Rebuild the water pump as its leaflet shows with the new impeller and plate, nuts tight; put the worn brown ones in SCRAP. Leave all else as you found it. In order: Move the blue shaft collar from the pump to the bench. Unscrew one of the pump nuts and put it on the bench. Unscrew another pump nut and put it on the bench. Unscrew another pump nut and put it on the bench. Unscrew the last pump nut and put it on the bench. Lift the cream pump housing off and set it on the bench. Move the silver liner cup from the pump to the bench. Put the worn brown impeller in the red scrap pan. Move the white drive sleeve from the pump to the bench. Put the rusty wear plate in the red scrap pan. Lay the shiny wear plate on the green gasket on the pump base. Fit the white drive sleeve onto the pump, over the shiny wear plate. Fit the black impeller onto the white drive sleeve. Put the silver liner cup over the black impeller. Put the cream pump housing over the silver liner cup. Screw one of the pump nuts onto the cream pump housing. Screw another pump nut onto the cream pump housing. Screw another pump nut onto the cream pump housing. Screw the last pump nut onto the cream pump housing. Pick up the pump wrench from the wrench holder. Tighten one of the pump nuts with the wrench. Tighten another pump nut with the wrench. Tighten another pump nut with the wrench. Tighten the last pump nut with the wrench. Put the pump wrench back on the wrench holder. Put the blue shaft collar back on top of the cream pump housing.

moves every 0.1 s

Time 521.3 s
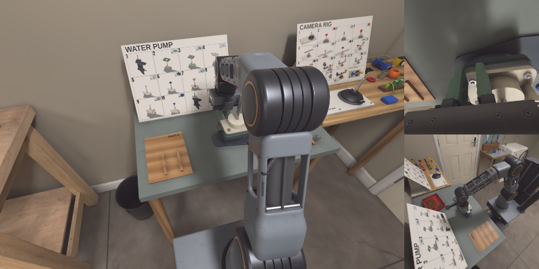C548 R520625384500600500596500527015e529545306 E486549

R499500500500495500500
R497500499500475500500
R495500497500453500500
R494500495501441500500
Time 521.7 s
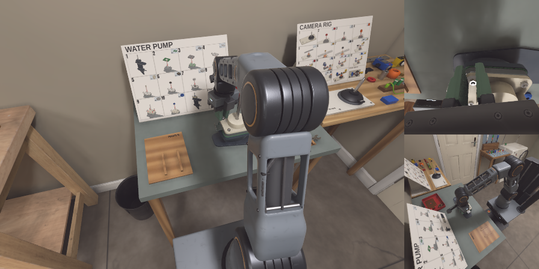C548 R519625383500600500581500558015e529544306 E486549

R495499494501439500500
R497500493500439500500
R499500493500439500500
R500500493500438500500
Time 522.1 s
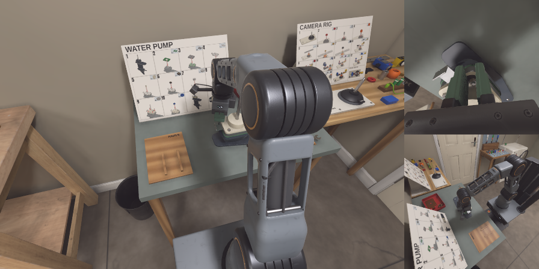C548 R517625380500600500506500600015e529543303 E486549

R501500493500439500500
R502500494500446500500
R503499495500456500485
R503500497500474500500
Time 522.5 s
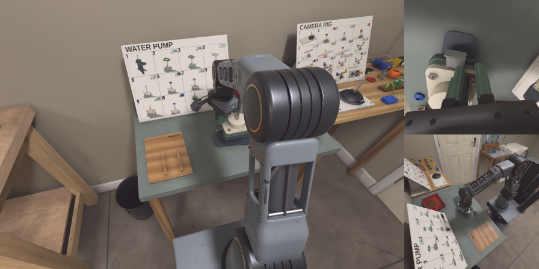C548 R518625378500600500435500576015e529542301 E486549

R501500499500490500500
hold
R500500501500504500500
R499500503500523500500
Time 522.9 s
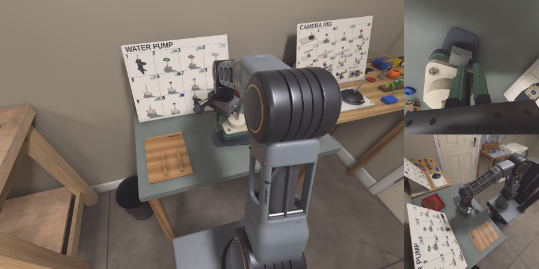C548 R518625378500600500429500571009e529542301 E486549

R497500505500541500500
R498500505500542500500
R499500504500531500500
R499500502500517500500
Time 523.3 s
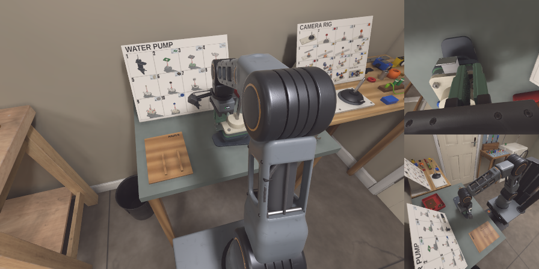C548 R517625379500600500474500597009e529543302 E486549

hold
hold
hold
R500500500500500500510
R500500500500500500509
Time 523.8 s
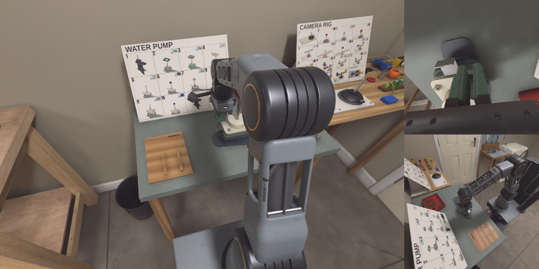C548 R517625379500600500479500598009e529543303 E486549

hold
hold
hold
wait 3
R500495500
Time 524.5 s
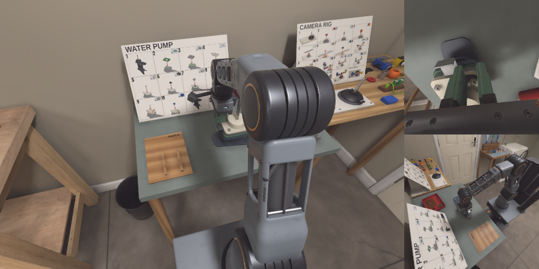C548 R517625379500600500479500598018e529543303 E486549

R500490500500500500522
R496485499500497500500
R493484495500493500500
R495487485500484500500
